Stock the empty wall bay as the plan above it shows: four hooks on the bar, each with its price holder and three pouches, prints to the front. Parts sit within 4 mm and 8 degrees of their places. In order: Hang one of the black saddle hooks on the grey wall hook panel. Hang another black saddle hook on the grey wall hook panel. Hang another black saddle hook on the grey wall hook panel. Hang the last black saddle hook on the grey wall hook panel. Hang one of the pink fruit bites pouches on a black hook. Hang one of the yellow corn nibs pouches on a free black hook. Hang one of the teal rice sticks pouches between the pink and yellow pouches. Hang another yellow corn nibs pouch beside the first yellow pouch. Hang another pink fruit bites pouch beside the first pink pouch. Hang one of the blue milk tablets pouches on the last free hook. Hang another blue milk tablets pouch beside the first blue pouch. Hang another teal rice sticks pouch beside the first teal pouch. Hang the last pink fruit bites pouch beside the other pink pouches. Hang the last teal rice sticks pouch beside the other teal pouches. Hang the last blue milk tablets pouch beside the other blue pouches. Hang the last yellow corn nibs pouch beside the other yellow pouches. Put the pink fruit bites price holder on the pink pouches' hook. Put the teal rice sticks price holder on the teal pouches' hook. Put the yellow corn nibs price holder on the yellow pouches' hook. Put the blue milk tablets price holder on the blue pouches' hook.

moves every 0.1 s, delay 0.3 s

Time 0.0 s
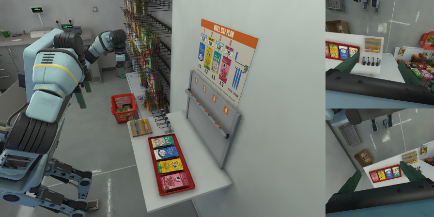C536 R422600398501600500483500598110e416583330 L440619494500600500482500598110e380599528

hold
R499497500 L500497500
R498490500e500492501 L499489500e499491499
R498481500500500499500e498482500 L498479500500500499500e497481499
R498474500e495475500 L498472499e496475498
R498471499500500499500e493474501 L498471499500500499500e498475496
R499473499e493475501 L499473500e498475495
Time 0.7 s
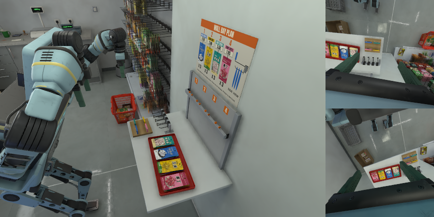C536 R422597398501600500483500598110e416581330 L439615494500600500482500598110e380597527

R500477500e494477500 L500477500e497477496
R501481500e496480500 L501481500e498479496
R502485500500500501500e499484500 L502486500500500501500e499482497
R504493501e501488499 L503494501e500487498
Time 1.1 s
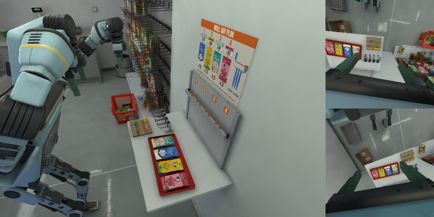C536 R421585397502600500483500598110e413570330 L439603494501600500482501598110e379586526

R505500501500500501500 L504502501500500501500
hold
L500502500
hold
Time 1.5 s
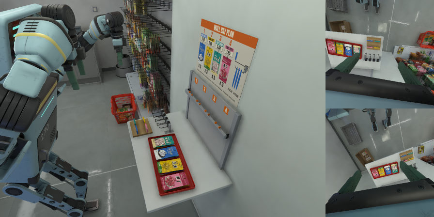C536 R422580398501600500483500598110e412563330 L439598494500600500482500598110e378578524

hold
B502499501
R500500500 B508495502
B518489505
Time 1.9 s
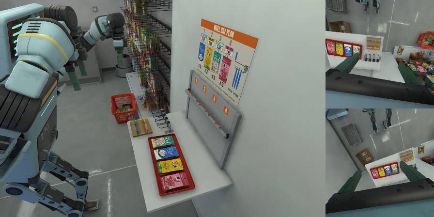C536 R422580398501600500483500598110e413563330 L440599494500600500482500598110e378579525

B528483508
B537477510
B544473512
B550470514
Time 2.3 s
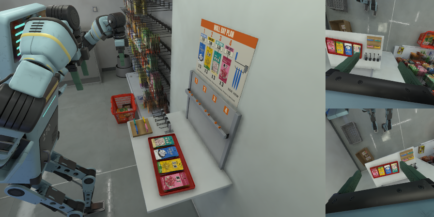C536 R426580397501600500481500598110e417563329 L443599494500600499481501598110e381579523

B554467516
B557466516
B557466516
B555467515
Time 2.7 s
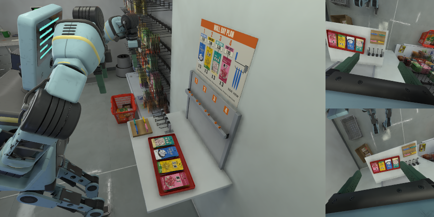C536 R449580392501600500478500597110e440563325 L462599489500600500477500597110e397579518

B551469515
L498499501 B546472513
B540476511
B532481509
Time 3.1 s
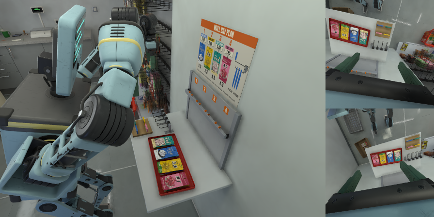C536 R477580388501600500473500596110e470563320 L486599485500600500473500596110e418579511

B522487506
B512493503
hold
hold
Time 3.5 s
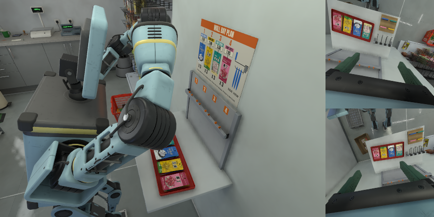C536 R494580386500600500470500595110e492563318 L500599484500600500470500595110e434579506

hold
hold
hold
hold
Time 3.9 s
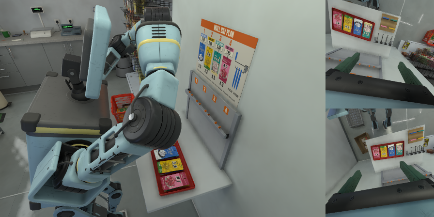C536 R497580386501600500470500595110e496563317 L502599484500600500469500595110e437579506

hold
hold
R502500494
R505500487e499501487
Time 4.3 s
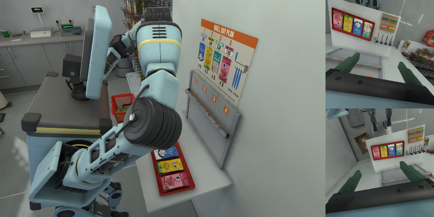C536 R497580386501600500470500595110e496563317 L502599484500600500469500595110e437579506

R507500478e496500478
R508500471e493500472
R509500467e492501469
R510500466e490500470
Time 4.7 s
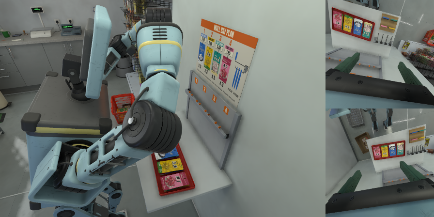C536 R498580382501600500470500595110e496563315 L502599484500600500469500595110e437579506

R510500467e488500471
R510501467e488501472
R510499467e486500474
R510499469e485499476
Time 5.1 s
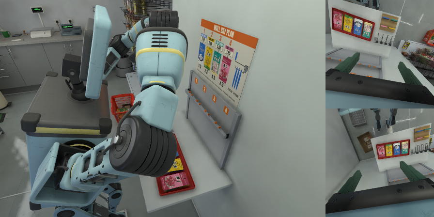C536 R503580368501600500470500595110e493563302 L502599483500600500469500595110e437578506

R508501476e488501482 L500501500
R505499484e491500488
R503500492e496500494
R501499498500500500500
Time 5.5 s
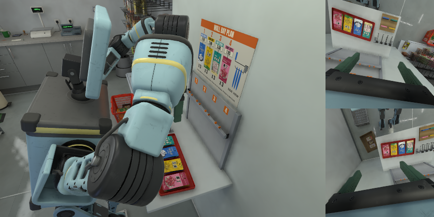C536 R507580356501600500470500595110e487564291 L502599483500600500469500595110e437579506

R500501500
hold
hold
L500500499
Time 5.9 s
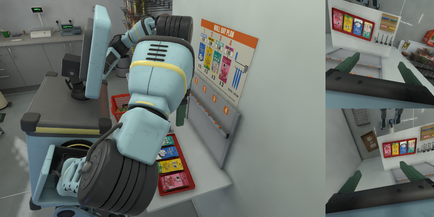C536 R508580351501600500470500595110e485563287 L502599483500600500469500595110e437578506

L501502498499500499500
L503504495497501499500
L505506492495502498500
L507507489494502498500
L508509486493502497500e501504502
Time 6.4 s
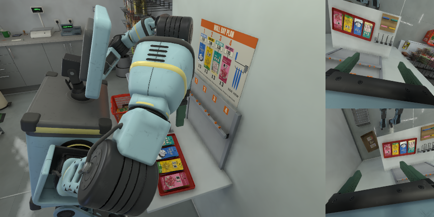C536 R508580351501600500470500595110e485564287 L502599483500600499470501595110e437579506

L510511482491502497500e500504502
L510511479489502496500e500507504
L510511477487502496500e502510505
L510512474486502496500e501510505
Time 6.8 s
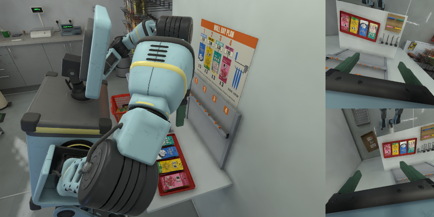C536 R508580351501600500470500595110e485564287 L505602479503600491472510596110e437581507

L511512471484501496500e501513506
L511510469482500495500e501514507
L510507467480499495500e500513507
R500500500 L509505466479499496500e500512506
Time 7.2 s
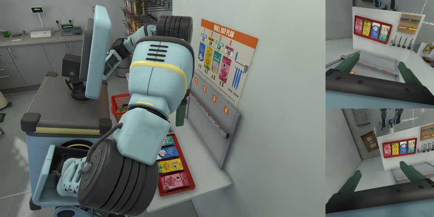C536 R508580351501600500470500595110e485564287 L509607470508597475476526593110e438584508

L509503466478498497500e502515506
L509499465476496498500e500516507
L509497467475494499500e499516507
L509494469474492500500e498516507
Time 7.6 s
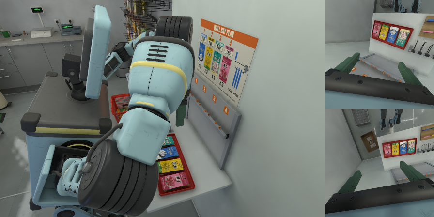C536 R508580351501600500470500595110e485564287 L514611454515584447478555581110e438590511

L509490472473491501500e499519507
L510488476473490502500e497518507
L512489482473488504500e496517507
L514486487472486506500e495517507
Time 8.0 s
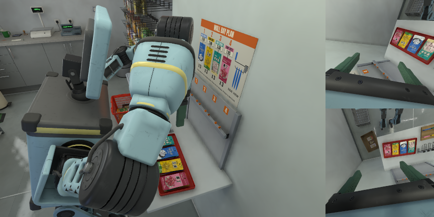C536 R508580351501600500470500595110e485564287 L518610440522559423474580554110e438597514

L515490493472485508500e495519507
L516490499473484509500
L517494505474483511500
L518500510475482513500
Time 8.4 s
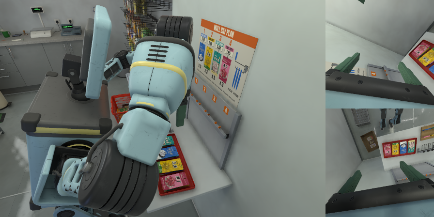C536 R508580351501600500470500595110e485564287 L522605432533531411464592519110e437604516

L519505515475481515500
L518511519476480516500
L517518523478480517500
L515524525480480518500
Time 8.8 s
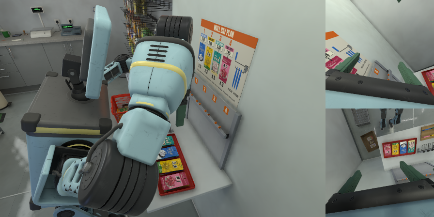C536 R508580351501600500470500595110e485564287 L530602433555500417451581467110e435612519

L512531526482480520500e492511504
L507537528483479521500
L503543528485480521500
L498546527487480521500e491512503
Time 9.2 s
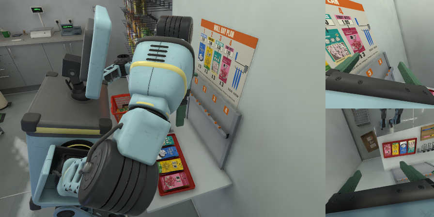C536 R508580351501600500470500595110e485564287 L537609443579492439450550429110e431618521

L493549525489481522500e492512502
L488550523491482522500e492511502
L483551522492482521500e492510502
L478549520493483521500e492509502
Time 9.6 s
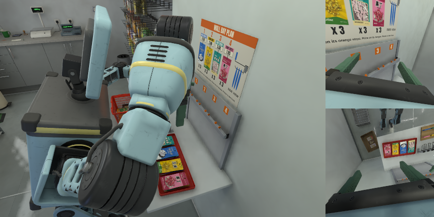C536 R508580351501600500470500595110e485564287 L538627455593508465464517408110e427624522

L475547517495485521500e493508502
L472544516496486520500e493507502
L470541514497487519500e493506501
L469538512498488518500e494506501
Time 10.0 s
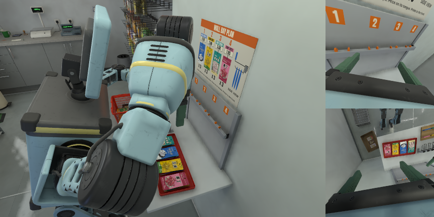C536 R508580351501600500470500595110e485564287 L531649464593535487488496401110e424629523

L469533510499489517500e495505501
L469531509500491516500e495506501
L470524508501492514500e495504501
L472522507501493513500e496504500
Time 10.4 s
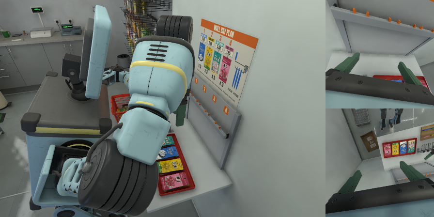C536 R508580351501600500470500595110e485564287 L520664469582557500507491401110e420631524

L475517506501494511500
L479514505501495510500
L482512504501496508500
L486508503501497506500
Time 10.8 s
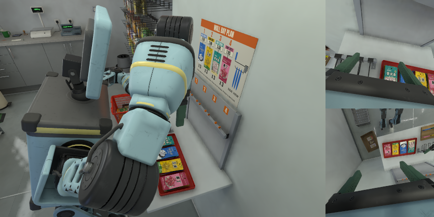C536 R508580351501600500470500595110e485564287 L506677473566574511522494403110e418634524

L490506502500498504500
L494503501500499503500
hold
hold
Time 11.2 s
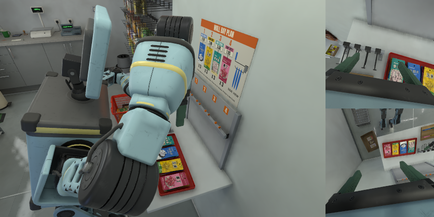C536 R508580351501600500470500595110e485564287 L497683475554582516530499405110e417634525

hold
hold
L502507501500499500460
L505515501500499499460
L506521502500500499460
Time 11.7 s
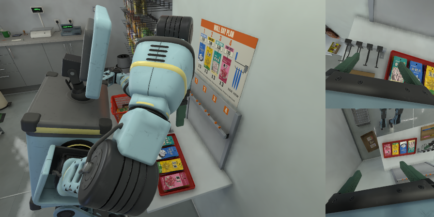C536 R508580351501600500470500595110e485564287 L495683475552584517531500405110e416634525

L506522502500500500460
L505518502500500500460
L503513501500500500460
L502506500500500500472
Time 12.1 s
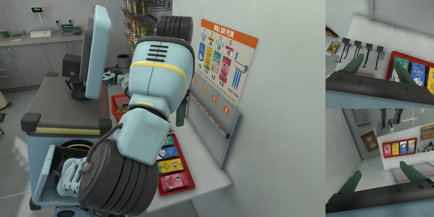C536 R508580351501600500470500595110e485564287 L497689476553583517531500405081e417636524

hold
hold
hold
L501506501
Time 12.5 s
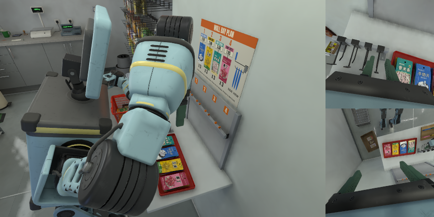C536 R508580351501600500470500595110e485564287 L498695476552584517531500405024e418639523

L503513502
L505521502501500500500
L507527502
L507530502501500501500
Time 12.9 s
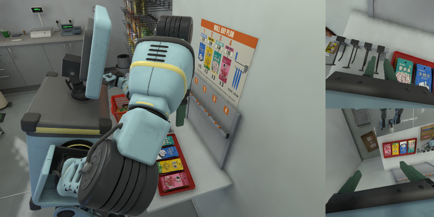C536 R508580351501600500470500595110e485564287 L499695476552583517531500405024e418639523

L507527503
L506521502
L505516502
L504510501
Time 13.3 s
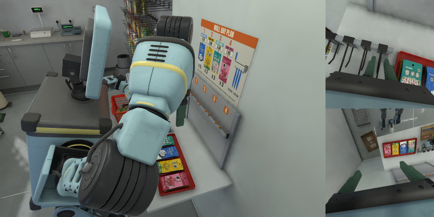C536 R508580351501600500470500595110e485564287 L501706477552584518531501405024e420644521

L502506501
L501503501
hold
hold
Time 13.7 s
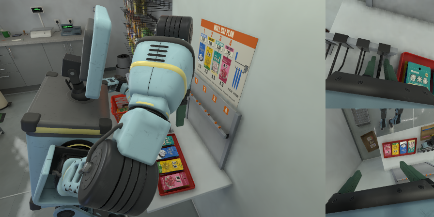C536 R508580351501600500470500595110e485564287 L504714478552584518531502405024e422647520

L500500500500499500476
hold
hold
hold
L500499500
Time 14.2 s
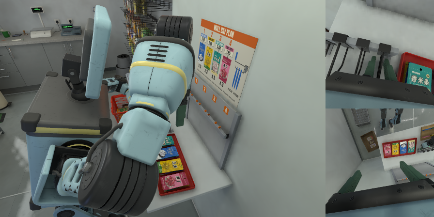C536 R508580351501600500470500595110e485564287 L504714478552584519532502405016e422648519

L500496500
L500492500
L500483498
L502476495
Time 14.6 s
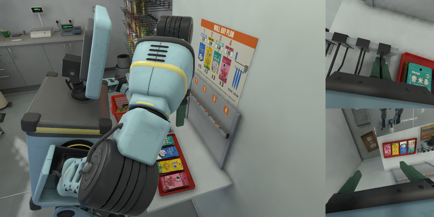C536 R508580351501600500470500595110e485564287 L504714478551584519532502405003e422648519

L508472486
L515471476
L523470467
L526472463500500500500
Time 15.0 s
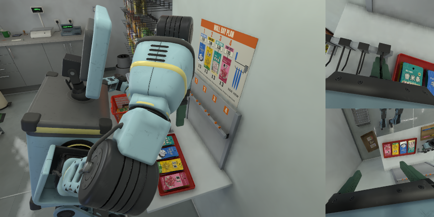C536 R508580351501600500470500595110e485564287 L504707477551584519532502405003e422645520

L525473461
L524472461
L524472461499501500500
L524473461
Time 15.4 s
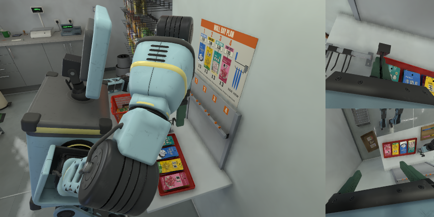C536 R508580351501600500470500595110e485564287 L514694463551584519532501405003e436644514

L524473462
L524473462
L524472461
L524472461
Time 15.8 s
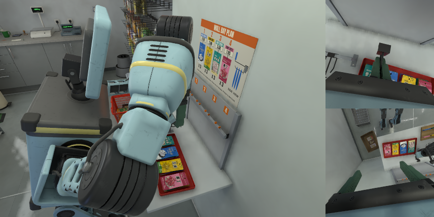C536 R508580351501600500470500595110e485564287 L523684448551584517531501405003e453642503

L524473462
L524473463499500500500
L526474465
L527476470
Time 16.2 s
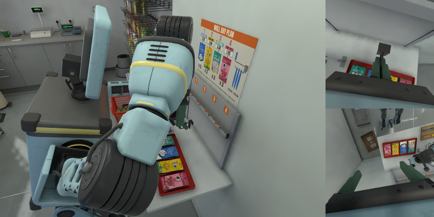C536 R508580351501600500470500595110e485564287 L535671430551584518531501405003e467636488

L528480476
L529482482
L524487488
L517491492
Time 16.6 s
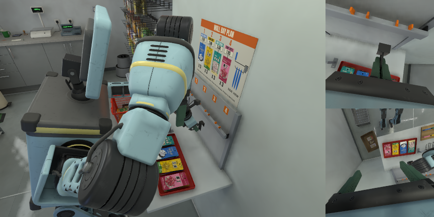C536 R508580351501600500470500595110e485564287 L547660416550585517532500405003e476629471

L508496497
hold
L500500501
hold
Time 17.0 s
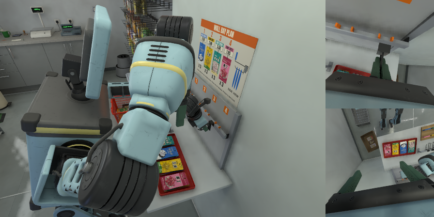C536 R508580351501600500470500595110e485564287 L556655411550585517531500405003e479624460

L501500500
L505501501
L510501503
L516502505
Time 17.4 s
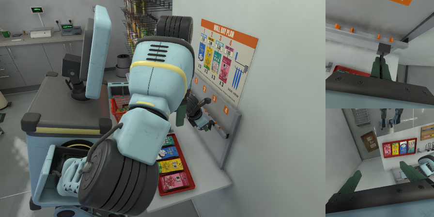C536 R508580351501600500470500595110e485564287 L556655411551585517531500405003e479624459

L519503506
L515506505
L509508503
L504511501499500500500
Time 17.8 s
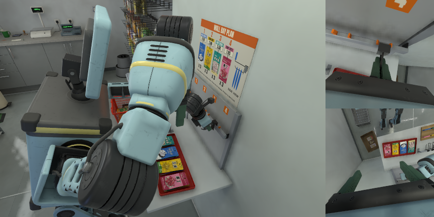C536 R508580351501600500470500595110e485564287 L560656412551585517532500405003e480623457

L502512500
L501511500
L500509500
L500507501
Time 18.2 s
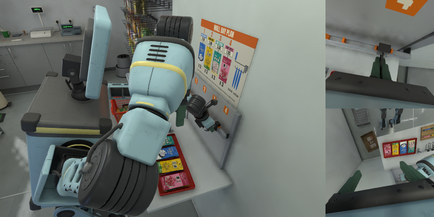C536 R508580351501600500470500595110e485564287 L565660414550585516531499405003e480624455

L500504500
L501502500
L501501500500500500500
hold
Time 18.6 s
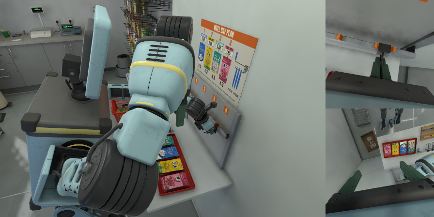C536 R508580351501600500470500595110e485564287 L564664414551585516531499405003e480627456

hold
L500501500500500501521
hold
hold
L500500500
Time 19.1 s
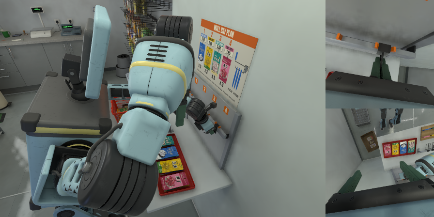C536 R508580351501600500470500595110e485564287 L565664414551585516531499405004e480627455

L496499499
L489498497e499498509
L478497493
L467496490
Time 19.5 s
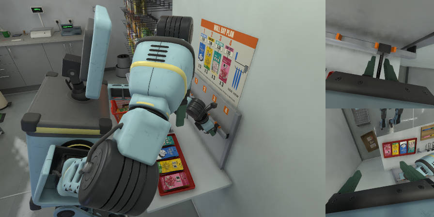C536 R508580351501600500470500595110e485564287 L565664414550585516531500405024e480627455

L461496491
L460499497
L463506510500500500500
L468514526
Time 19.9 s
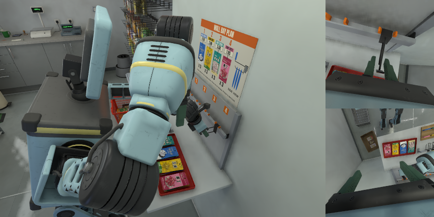C536 R508580351501600500470500595110e485564287 L554662410551585516531499405024e479627460

L472519538
L473521543
L474521544
L474521544501500500500
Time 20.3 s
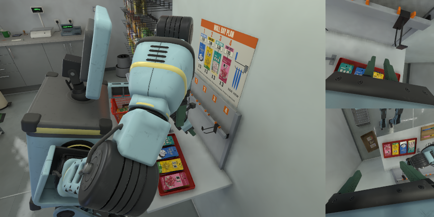C536 R508580351501600500470500595110e485564287 L540665414551584516531499405024e475631472

L474521544
L473521544
L473521544
L474521543
